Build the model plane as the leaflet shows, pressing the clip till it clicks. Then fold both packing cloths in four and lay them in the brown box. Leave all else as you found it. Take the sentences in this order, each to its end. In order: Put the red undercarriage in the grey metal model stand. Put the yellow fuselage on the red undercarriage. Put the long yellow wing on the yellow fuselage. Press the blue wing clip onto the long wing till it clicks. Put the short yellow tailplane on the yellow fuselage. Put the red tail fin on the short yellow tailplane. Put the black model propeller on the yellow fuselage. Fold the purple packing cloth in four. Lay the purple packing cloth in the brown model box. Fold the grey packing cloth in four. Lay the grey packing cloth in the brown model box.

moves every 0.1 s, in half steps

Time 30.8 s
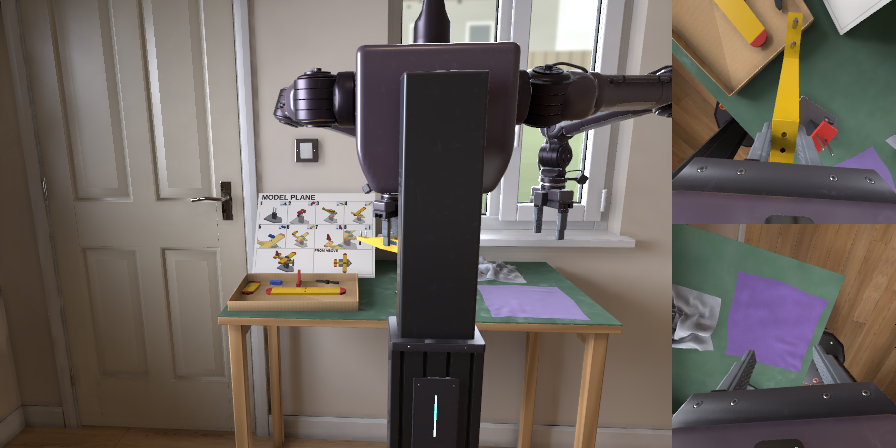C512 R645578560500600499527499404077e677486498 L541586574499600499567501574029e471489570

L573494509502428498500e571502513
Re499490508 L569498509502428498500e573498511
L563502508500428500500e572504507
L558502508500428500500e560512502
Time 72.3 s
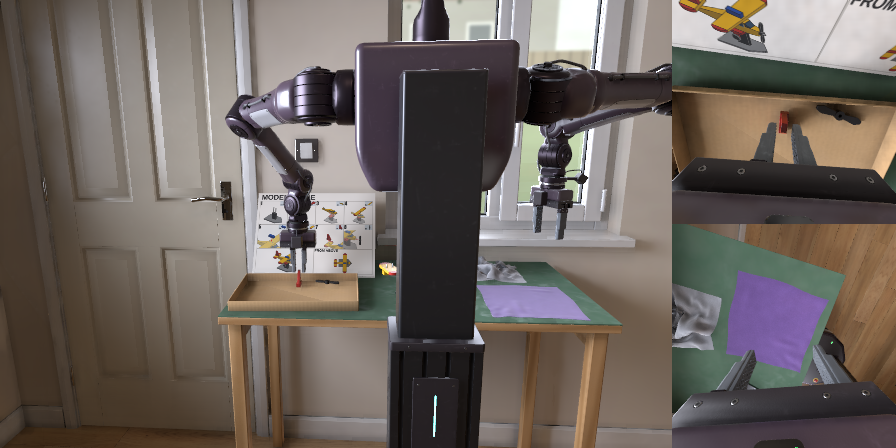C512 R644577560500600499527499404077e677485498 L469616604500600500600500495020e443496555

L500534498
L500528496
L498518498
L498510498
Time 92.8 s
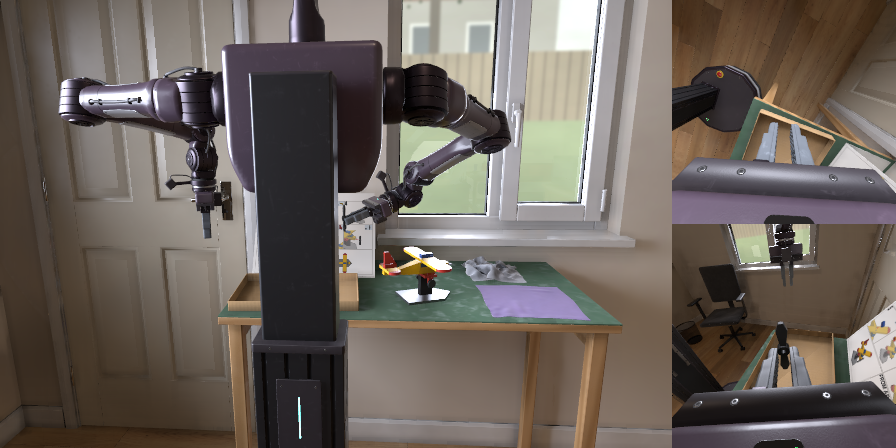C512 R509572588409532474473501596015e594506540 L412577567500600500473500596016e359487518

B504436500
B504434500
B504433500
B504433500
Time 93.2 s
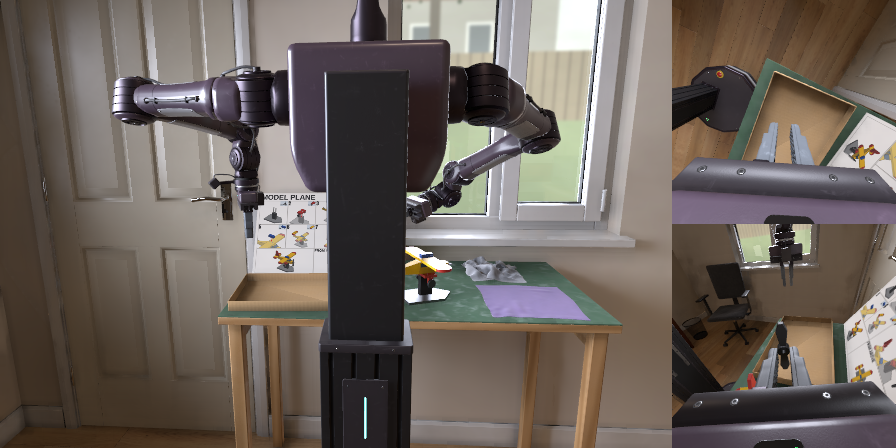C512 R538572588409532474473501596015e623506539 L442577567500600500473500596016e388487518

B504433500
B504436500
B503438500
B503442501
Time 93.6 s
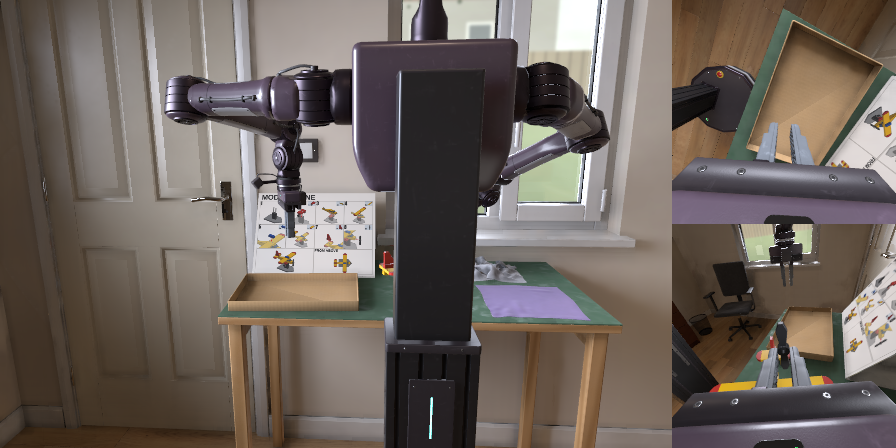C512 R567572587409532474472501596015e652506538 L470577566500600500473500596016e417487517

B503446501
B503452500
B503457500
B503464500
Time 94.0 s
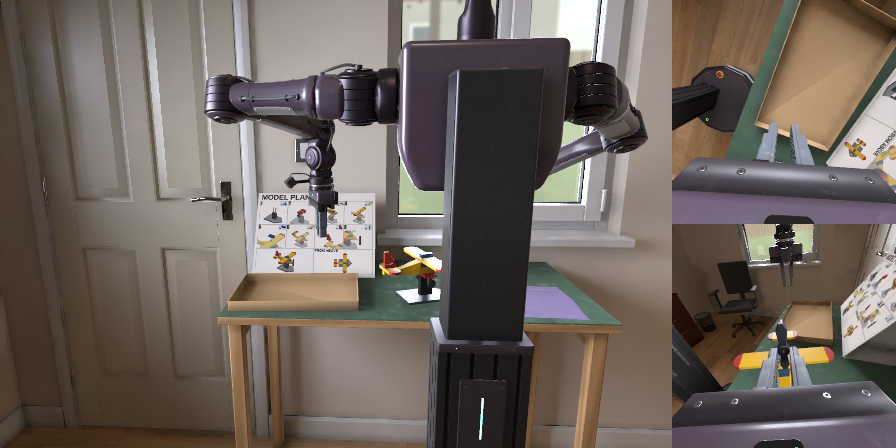C512 R588572586409532474472501596015e674506538 L491577565500600500473500596016e439487516

B502471500
B501479500
B500487500
B500494500
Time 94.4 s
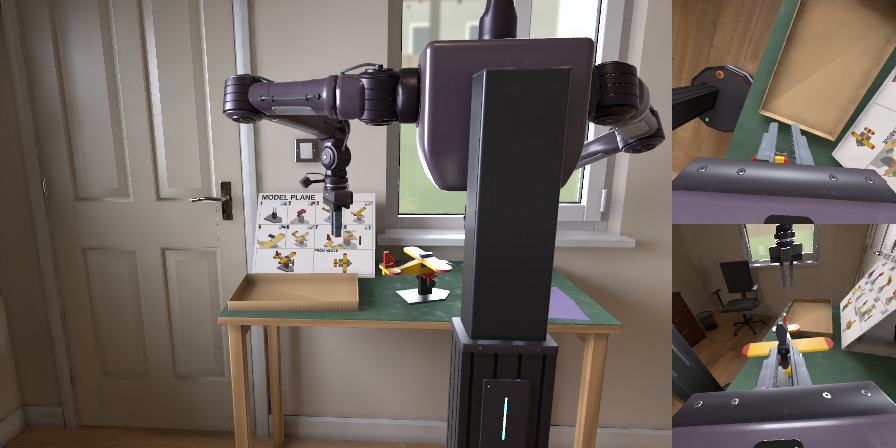C512 R596572586409531473472501596015e684506538 L499577565500600500473500596016e449487516

hold
hold
hold
hold
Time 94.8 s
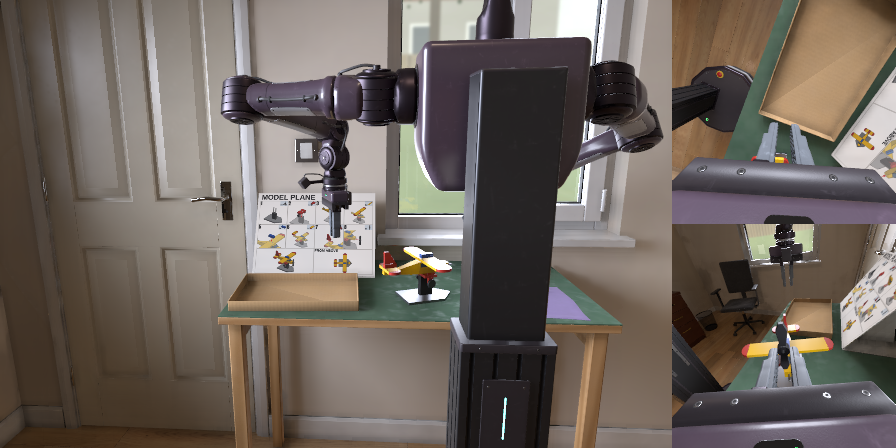C512 R595572586409532473472501596015e684506538 L498577565500600500473500596016e449487516

hold
R502476496
R502462496
R502490498
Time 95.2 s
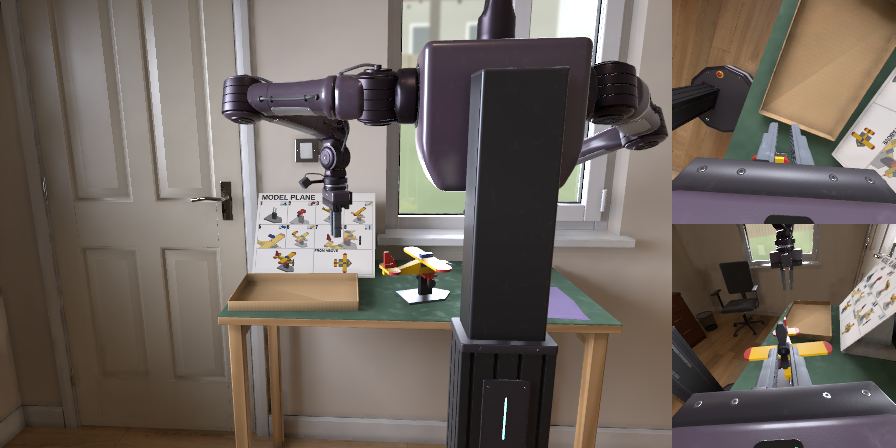C512 R596567586409532474473501596015e686505537 L499577565500600500473500596016e449487516

R502534498
R502578500
R502608500
R500618498
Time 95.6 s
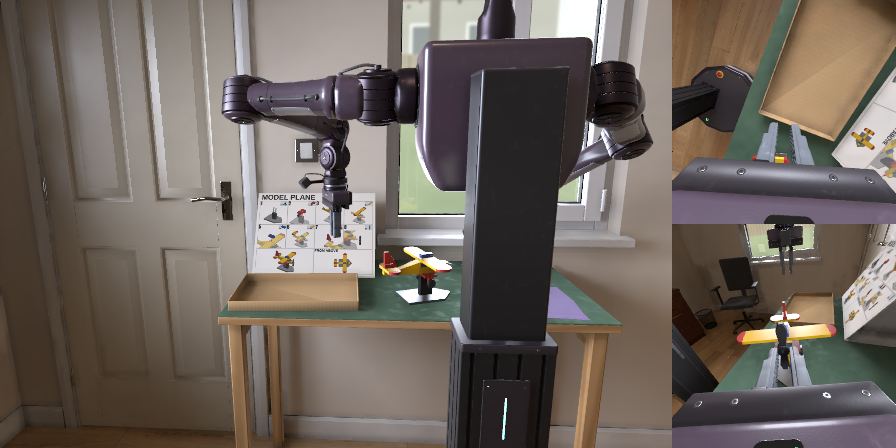C512 R596586586409531473472501596015e679511540 L499577565500600500473500596016e449487516

R496612496
R491596493
R485574492
R477542492502500498500
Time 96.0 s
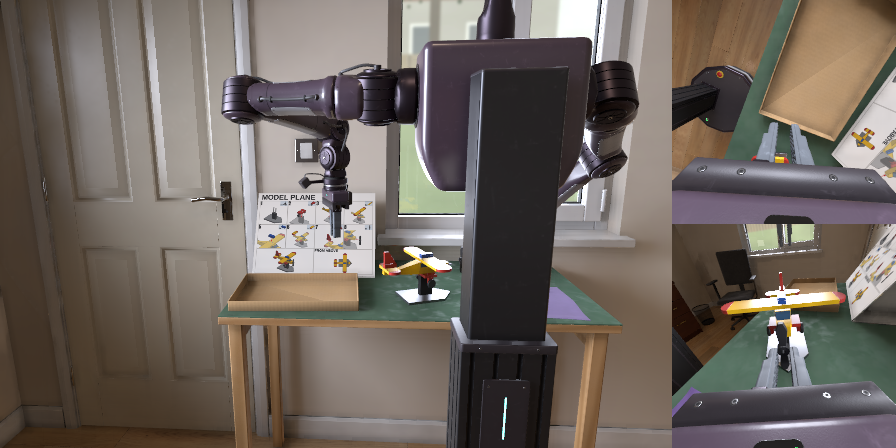C512 R593605585409531473472501596015e667522543 L499577565500600500473500596016e449487516

R473516491
R485502492502502500500
hold
R502498498
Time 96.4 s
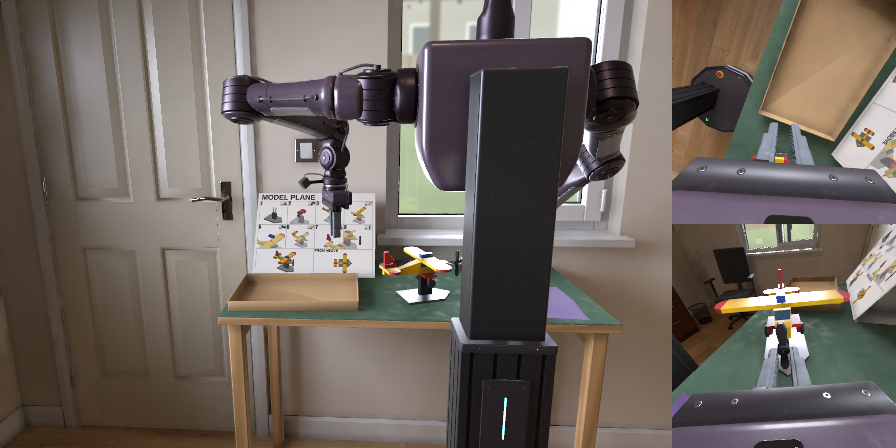C512 R590606585409532474473500596015e666524543 L499577565500600500473500596016e449487516

hold
hold
R498500496
R496500496
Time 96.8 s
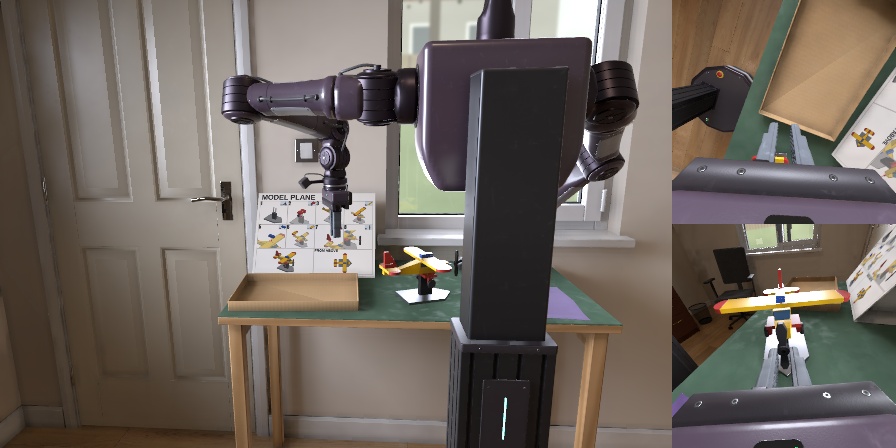C512 R589607585409532474473500596015e665524543 L499577565500600500473500596016e449487516

R492498495
R492498495
R492498495
R492498495
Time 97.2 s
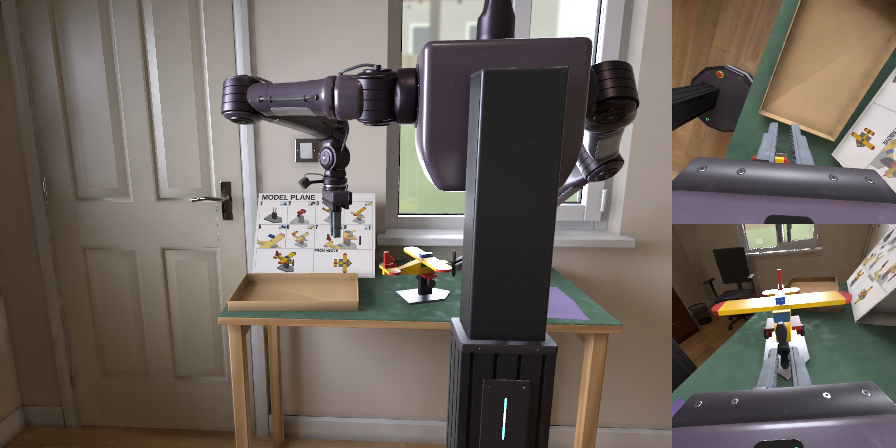C512 R587607584409532474473500596015e665524543 L499577565500600500473500596016e449487516

R490498495
R490498495
R492498495
R492498495
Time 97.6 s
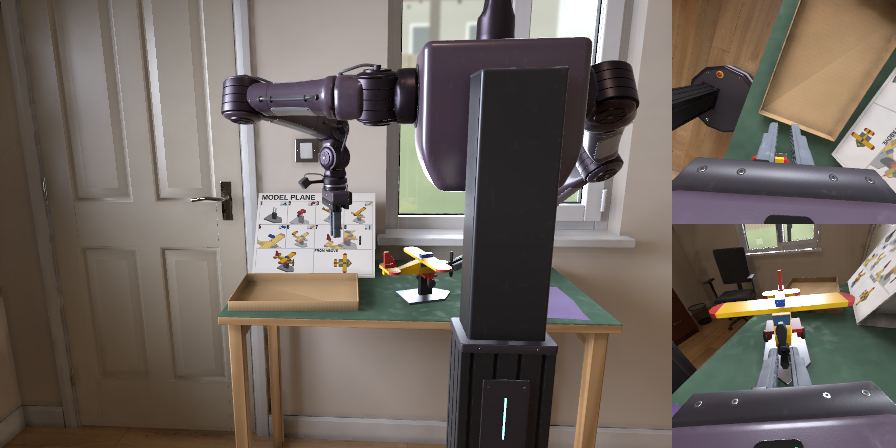C512 R585607584409532474473500596015e664525543 L499577565500600500473500596016e449487516

R490498495
R490498495
R492498495
R492498495
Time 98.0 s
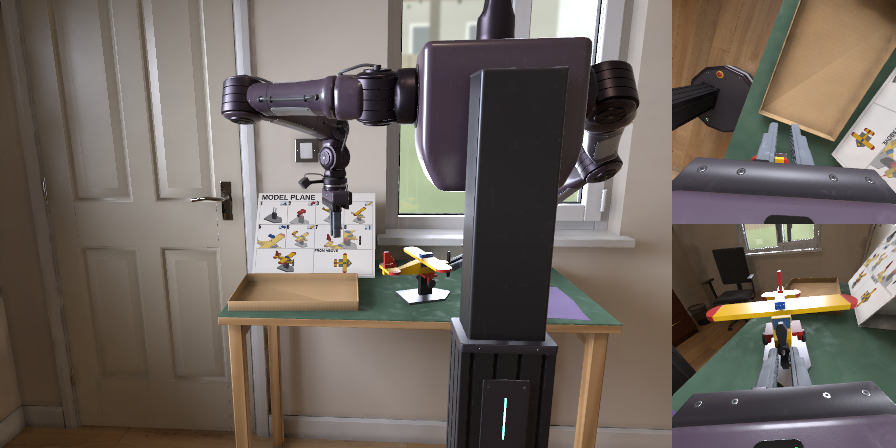C512 R583607583409532474473500596015e664525543 L499577565500600500473500596016e449487516

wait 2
R500498496
hold
R498498498
R496498500
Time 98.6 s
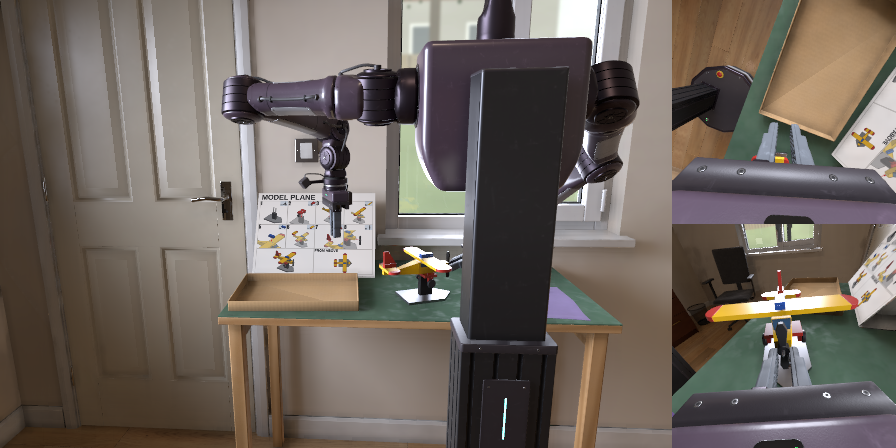C512 R583607583409532474473500596015e664525543 L499577565500600500473500596016e449487516

hold
hold
hold
R500498498498498502510
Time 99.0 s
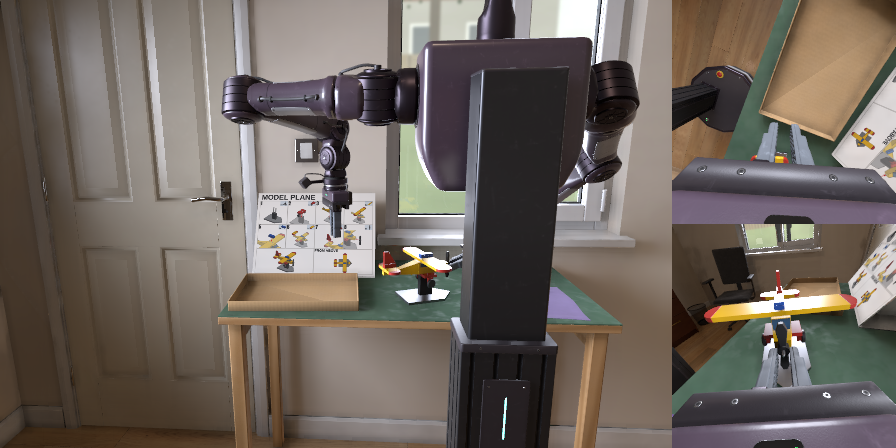C512 R582607583409532474472500596015e664525543 L499577565500600500473500596016e449487516

R500498498498498502509
R500498498500500500500
hold
R500498496
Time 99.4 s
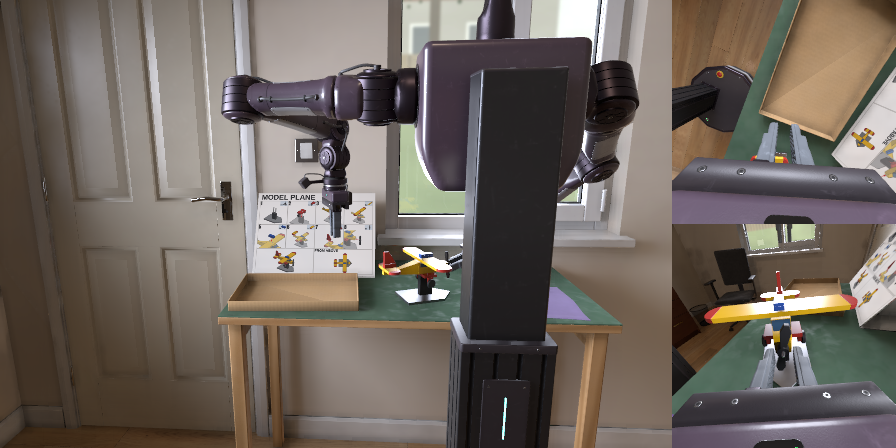C512 R582607583409531473472501596024e663525543 L499577565500600500473500596016e449487516

hold
hold
hold
hold
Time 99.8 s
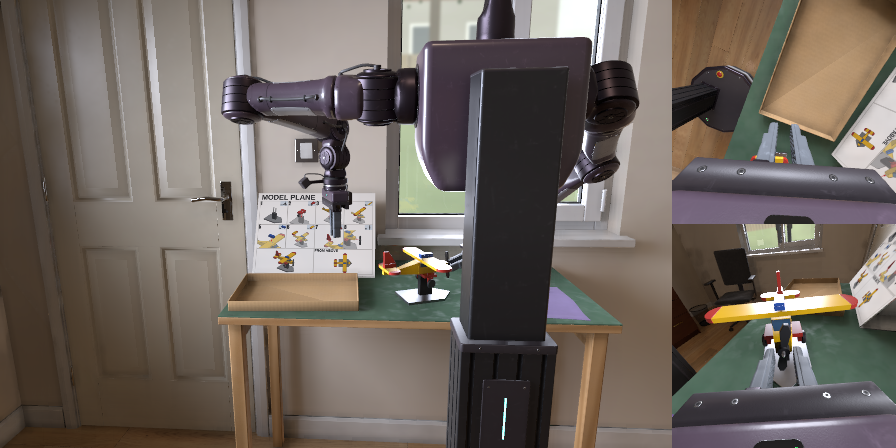C512 R582607583409531473472501596024e663525543 L499577565500600500473500596016e449487516

hold
R504498498
hold
hold
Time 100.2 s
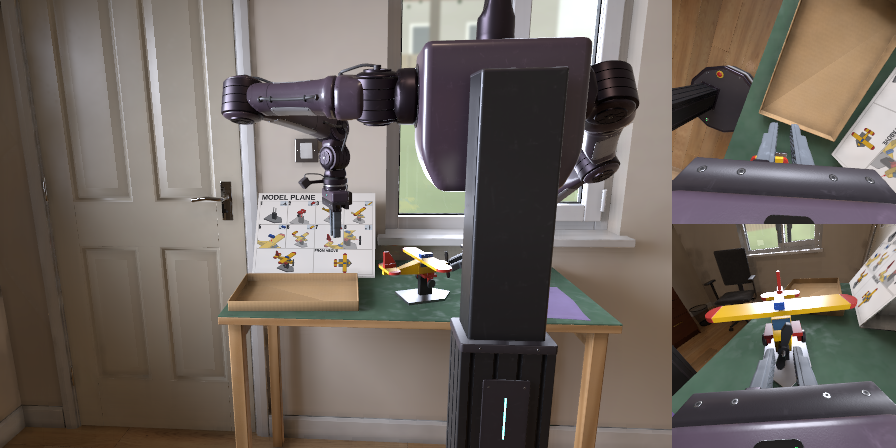C512 R582607583409531473472501596024e663525543 L499577565500600500473500596016e449487516

hold
hold
hold
hold
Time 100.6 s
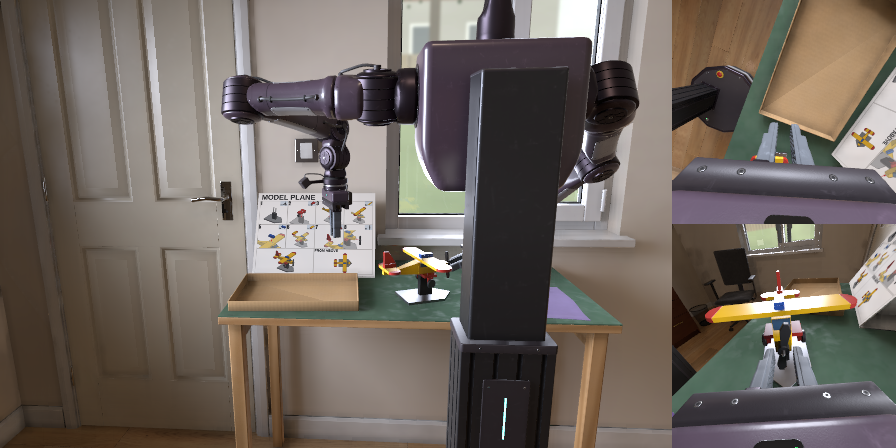C512 R582607583409531473472501596024e663525543 L499577565500600500473500596016e449487516

R524498504 L512498505500504500500
R545498513496506500500 L521498510500506500500
R540494518480528498500 L527498513500508500500
R525490515464550498500e566516446 L529498515500508500500
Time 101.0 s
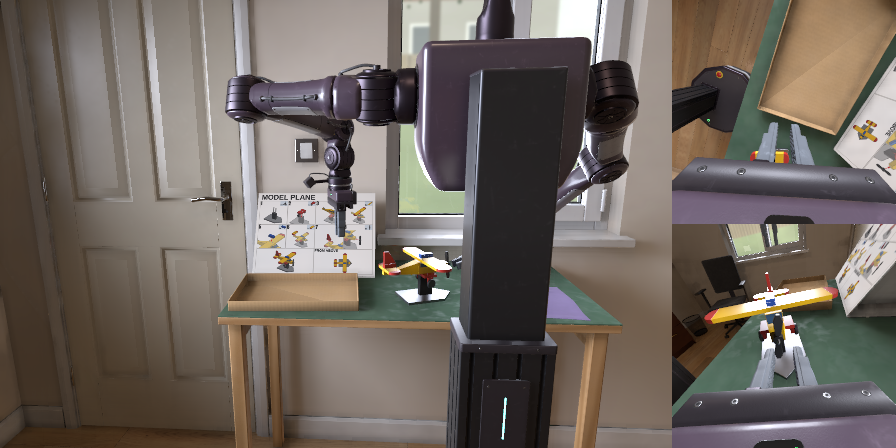C512 R589606587406530483486511598024e667526541 L503577568500600500478500598016e450486520

R519486514458558498500e572520429 L534498518500508500500
R516480518456560496506 L540498522500508500500
R516478520456562496500 L544498527500508500500
R516476520456562496500 L547500531500508500500
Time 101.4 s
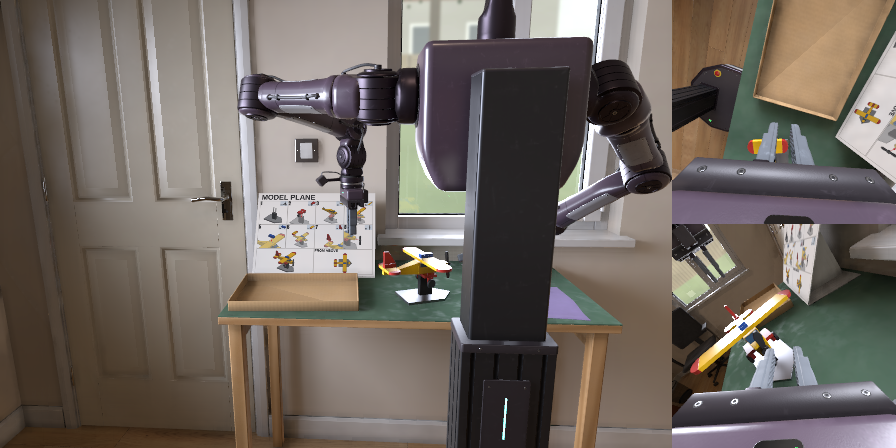C512 R593602591407534517531543585027e682529524 L512577573500600499484501599016e455485531

R514474520456562498500 L549500531502508500500
R514474520456562498500 L551498531502508500500
R516474518456560496500 L551498531500508500500
R516472516456560496500 L551498533500508500514
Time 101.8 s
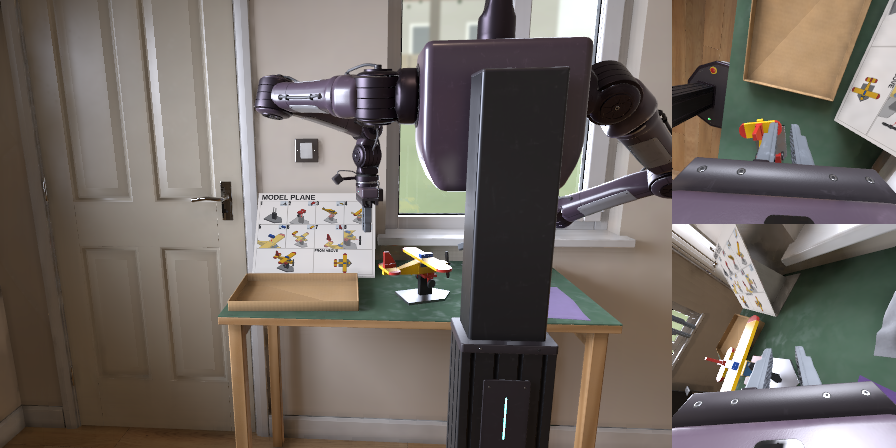C512 R596596595423547543563564544030e690530511 L523577581500600499490501599016e463484543

R516472516456562496500 L553500534500508500500e547494551
R517474514456560496500 L553500532500508500500e551492549
R517474512456560496500 L553498534500508500500e550490545
R515472510456562496500 L553498534502508498500e556482542
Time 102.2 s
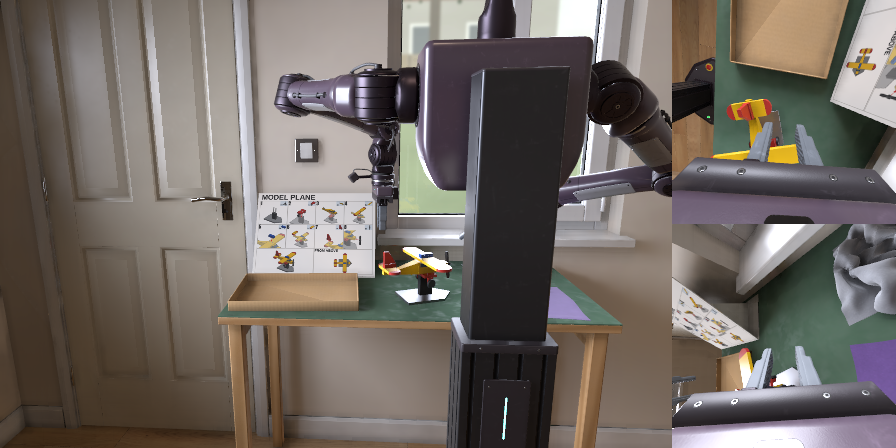C512 R600591598448566554573567488030e691529509 L535578589500600499496501600030e474483553

R515474508456562496500 L549500531502508500500e554482538
R515474508456560496500 L547498531500508500500
R514472505454560495500 L545498529500508500500
R514474503456560496500 L542500526500506500500
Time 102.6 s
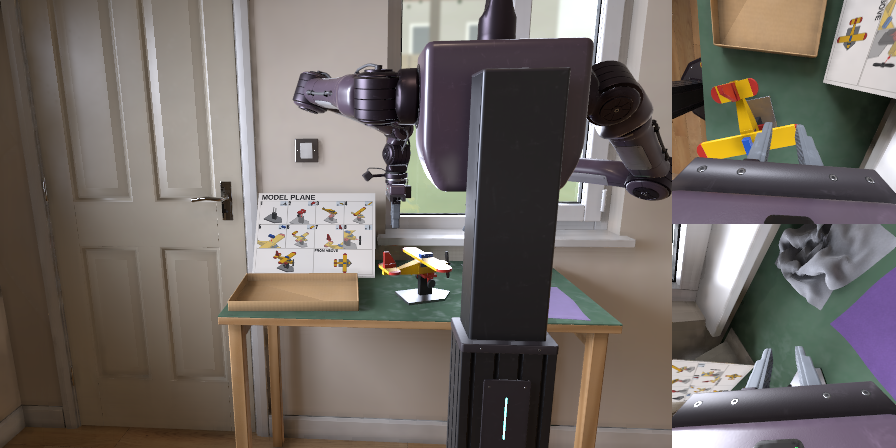C512 R603585600474584547557553437030e683532519 L545578596500600499502501600030e485480561

R510478501460552494500e427502583 L534500522500506498500
R506482499464544494500e439476586 L528498517500506498500
R502484496466542497500e462430593 L525498513502504500500
R503486494468540497500e480390595 L521498510502504500500
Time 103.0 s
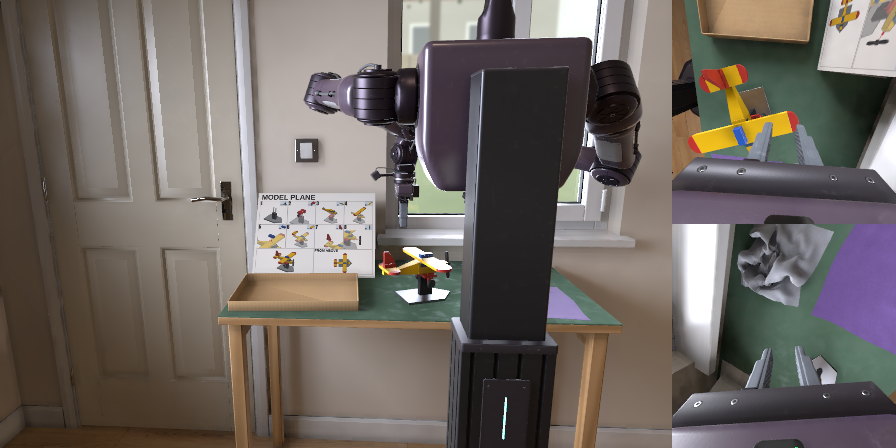C512 R604581600490595530531532410030e672527536 L552578600500600499506501600030e493481564

R509486495468540495500e480380582 L517498508500504500500
R511486493466544497500e469388567 L515498508500506500500
R507486491462550496500e452394559 L517500510500506500500
R507486491462550496500e443412548 L517500510500506500500
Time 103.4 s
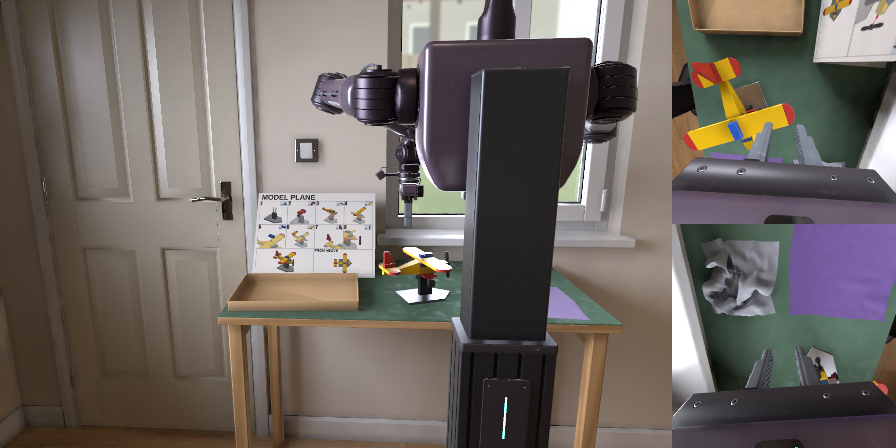C512 R606579599499600506498506400030e666502552 L555578603500600499510501599030e497481566

R504490496476532498500e461448526 L512498505
R500496496e481488510
Re492502503
hold
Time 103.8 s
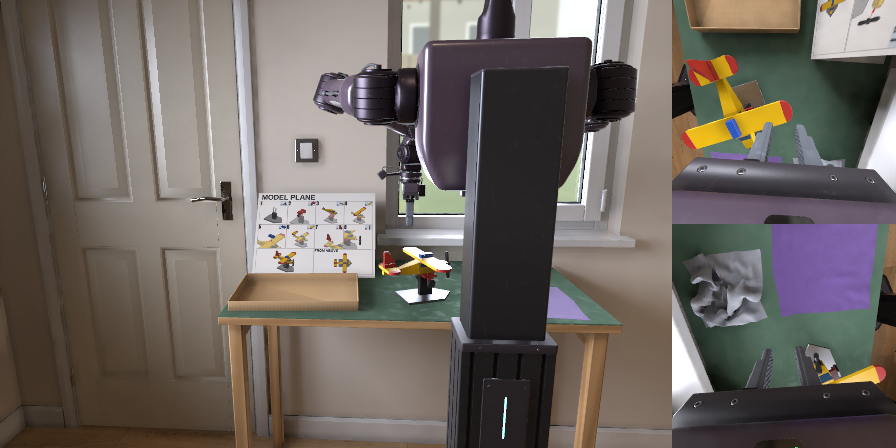C512 R606578599500600499489499401030e662495555 L556578603500600499511501599030e499481567

hold
hold
hold
L498500500
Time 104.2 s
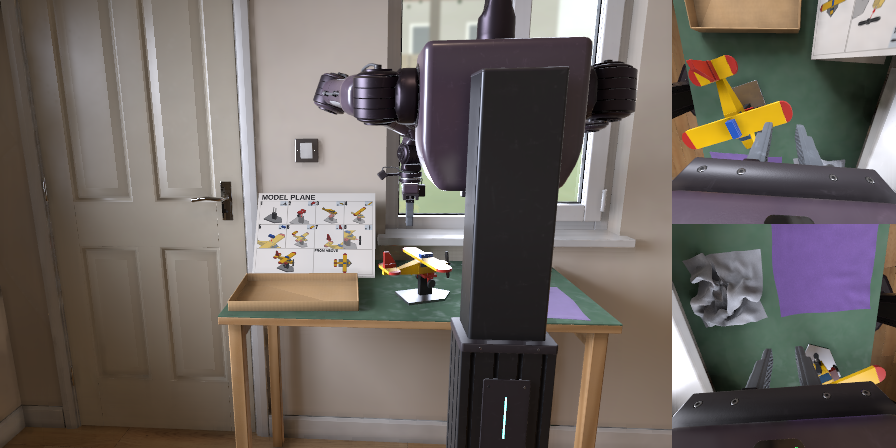C512 R606578599500600499489499401030e662495555 L556578603500600499511501599030e499481566

R498498498
L498498498
hold
hold
hold
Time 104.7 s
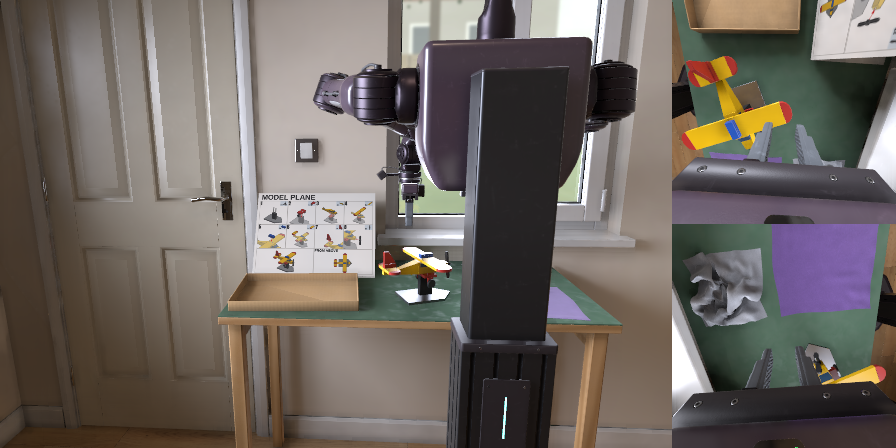C512 R606578599500600499489499401030e661495555 L556578604500600499511501599030e499481566

B499497500
B497488500
B494475500
B492463501
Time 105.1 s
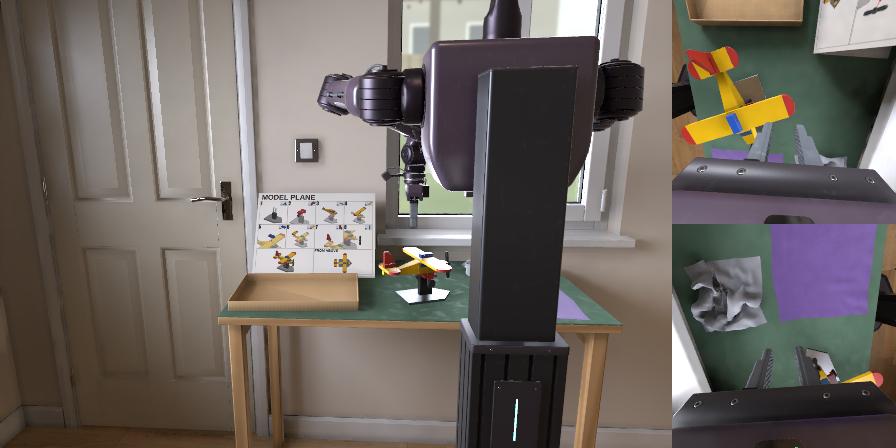C512 R611578597501600499489499401030e667495553 L561578602501600499511501599030e504481565

B490454500
B488447500
B487443500
B486442501
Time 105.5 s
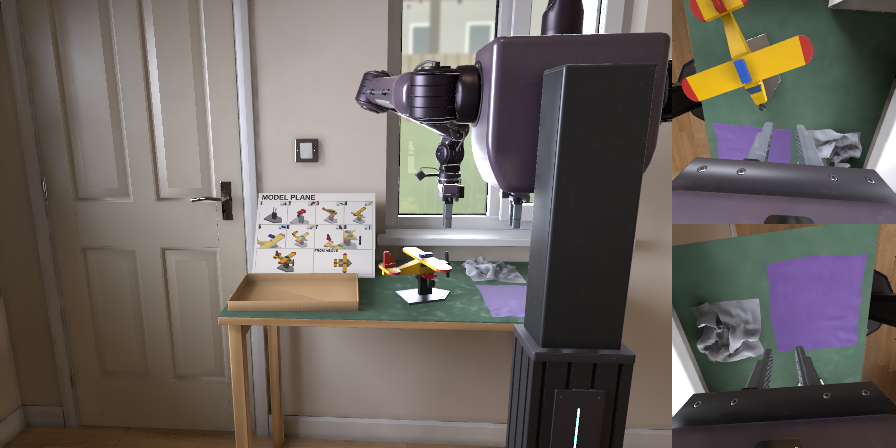C512 R636578590500600499489499401030e689495546 L587578594500600499511501599030e526481558

B487444501
B488448501
B490456501
B492465500
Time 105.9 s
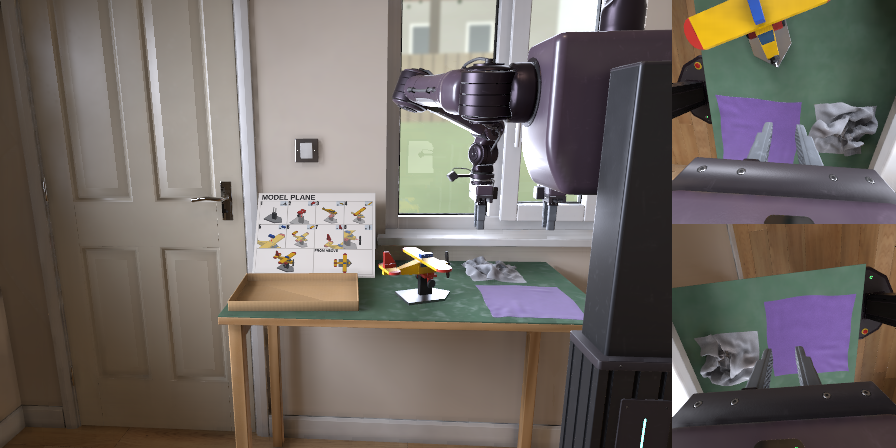C512 R657578583500600499489499401030e711495540 L608578587499600499511501599030e548481550

B494475500
B497487500
hold
hold
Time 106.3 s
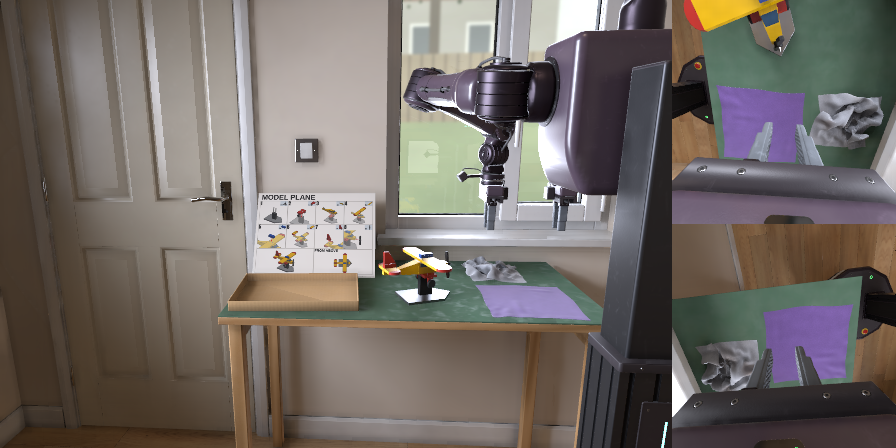C512 R662578581500600499489499401030e717495537 L612578586500600499511501599030e554481548

hold
hold
hold
hold
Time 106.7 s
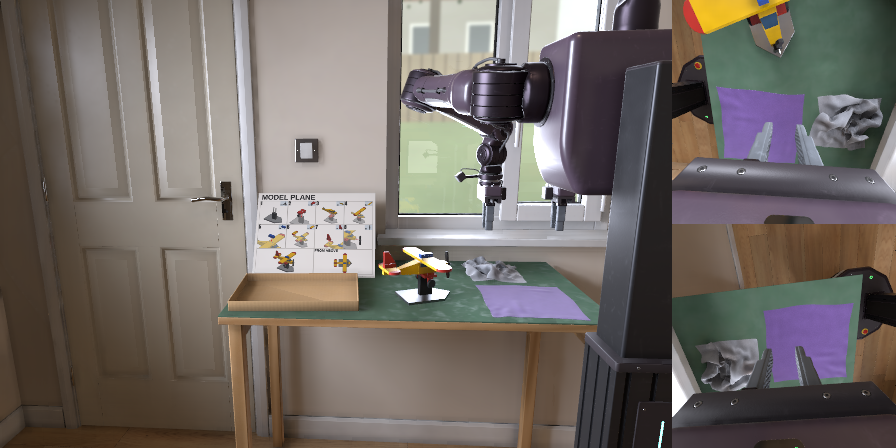C512 R661578582500600499489499401030e717495537 L612578586500600499511501599030e554481548

hold
hold
hold
R500502500 L500502500
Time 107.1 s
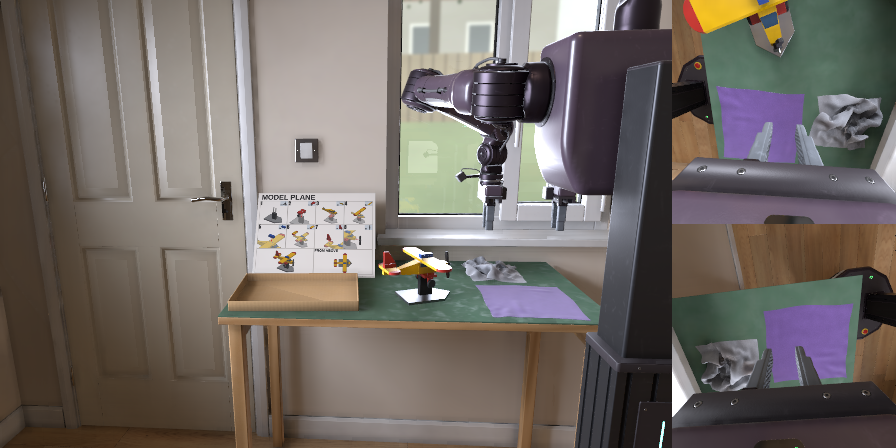C512 R661578582500600499489499401030e717495537 L612578586500600499511501599030e554481548

R507520509e489492505 L503518512
R514542522e481488508 L505542527
R519570534e467494513 L508572539
R520596536e459514510 L510596543502502500500
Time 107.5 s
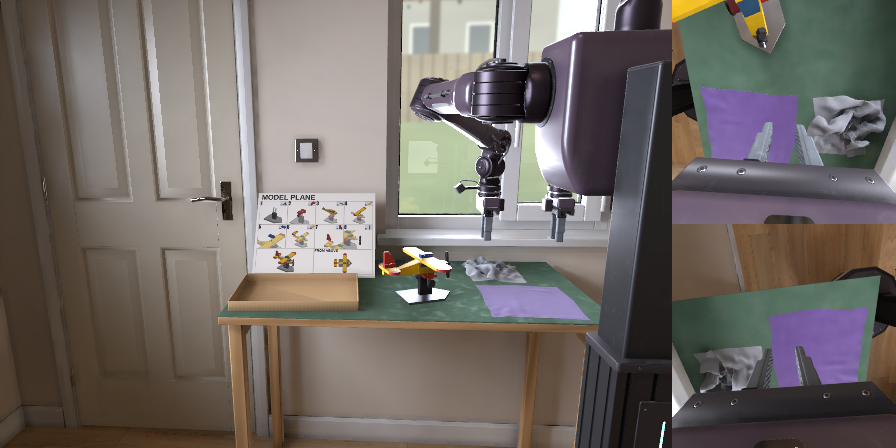C512 R664590587500600499489499401030e714494539 L613590593500600499511501599030e560486550

R517602530502502500500 L507604533
R511598515 L504598519
R506578503 L501580506
R502556496 L500556500
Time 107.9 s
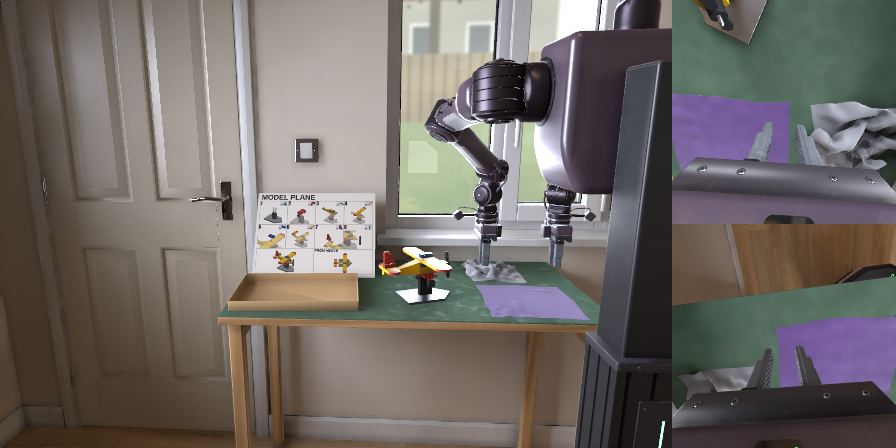C512 R667609591500600499488499401030e706503539 L614609597500600499512501599030e571499551

R498528496 L498528498
L498508496
hold
R500498498
hold
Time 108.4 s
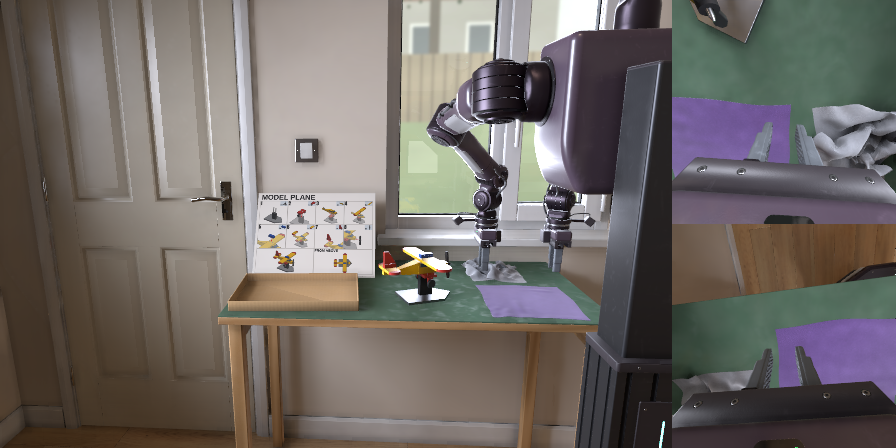C512 R666612591500600500488500401030e705505539 L614613597500600500512500599030e572502550

hold
R500498496
R503498494 L500496496
hold
hold
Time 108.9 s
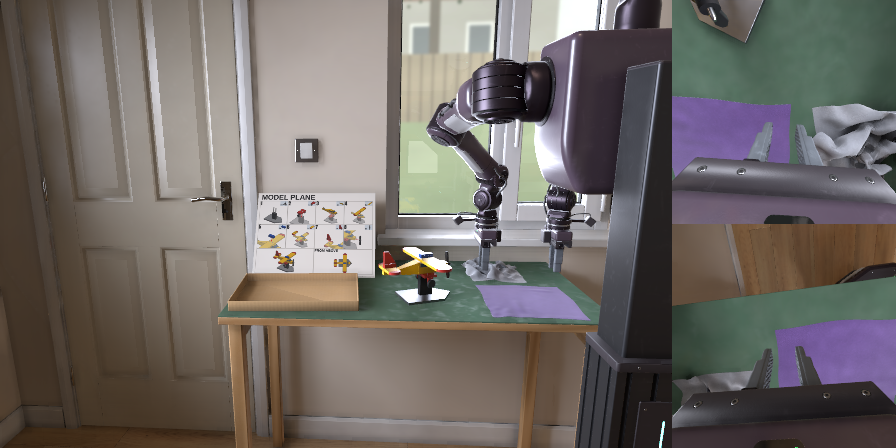C512 R667612591500600500488500401030e705505539 L614612597500600500512500599030e572502550

hold
R500512498500496500500 L500512498500492500500
R500528500500494500500 L498528498500486500500
R502540498500496500500 L496542496500488500500
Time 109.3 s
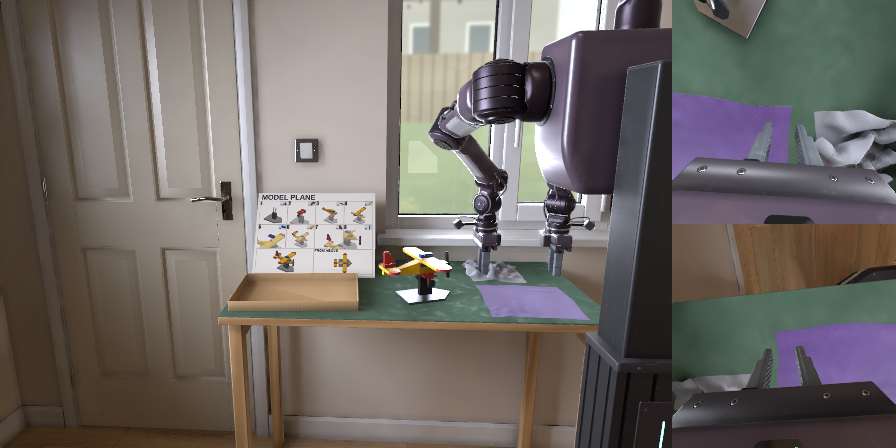C512 R667617591500600499491499400030e703507539 L614617597500600500505500600030e573504550

R504544498 L498546498
R502542498 L498544496
R502536498 L498536496
R500526496 L498526496
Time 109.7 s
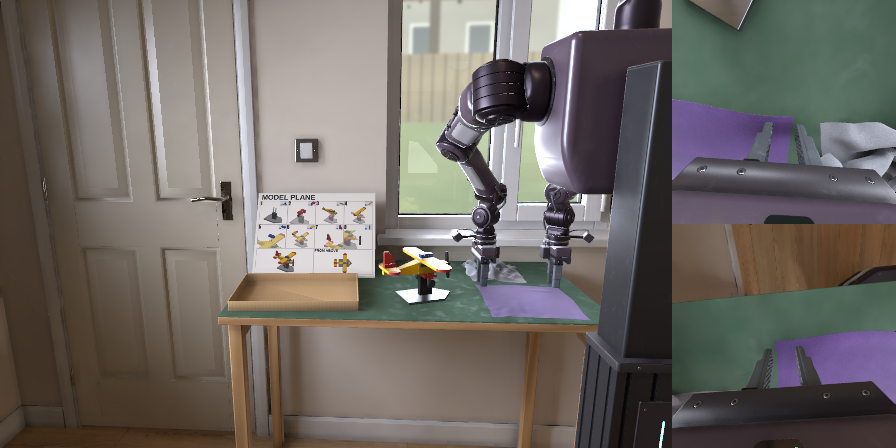C512 R667625592500600499491499400030e698513538 L614625597500600499504501600030e578511548

R500518496 L498516496
L500508496
hold
hold
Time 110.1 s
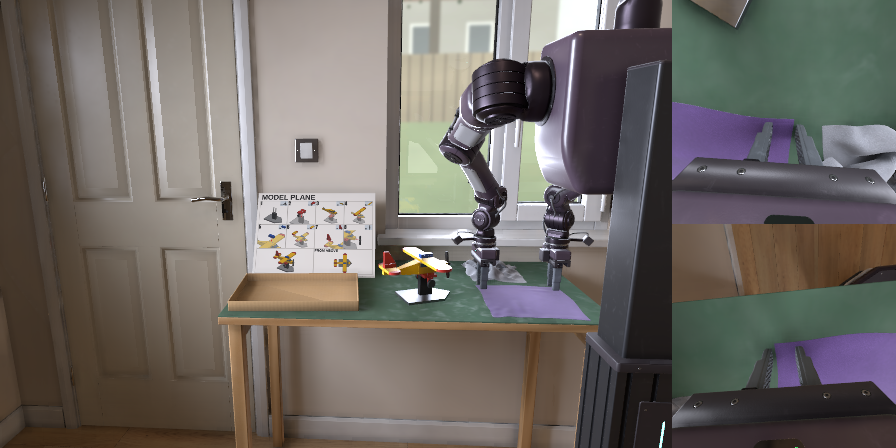C512 R667627592500600500491500400030e696515537 L613627597500600500504500600030e580513547

R500502498500498500495 L500502498500498500495
R500504498
R500504496
hold
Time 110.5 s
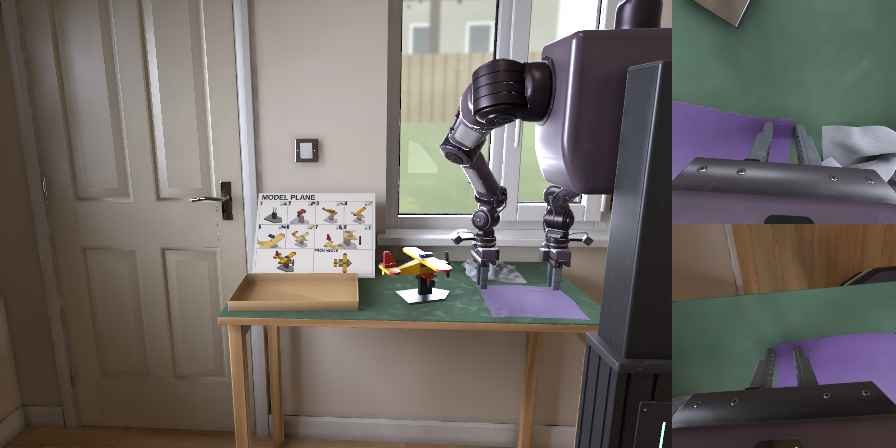C512 R667627591500600499492499400025e695515537 L614627597500600499503501600025e580513547

R502504498502500500495
L498502498502500500495
R502504498502500500495
R502504498500502500500 L500502498500502500495
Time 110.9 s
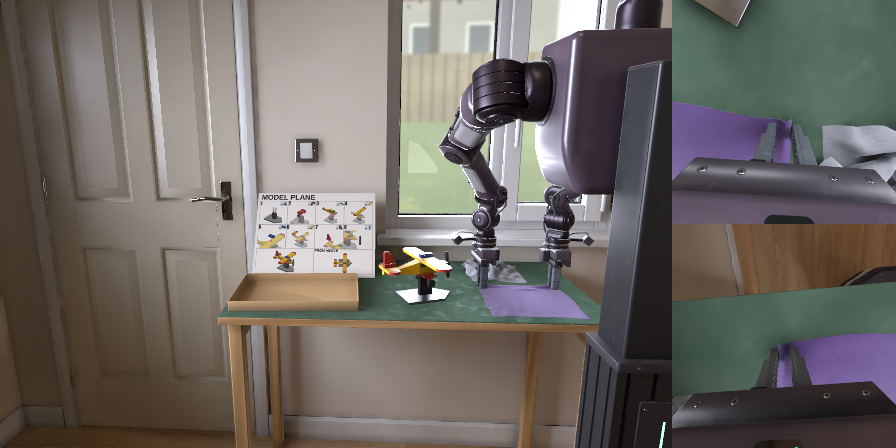C512 R667627592500600500492500400016e696515537 L613627597500600500503500600015e580513547

R502504498500502500495
L498502498500500500495
R500504496502500500497
L498502498502500500497
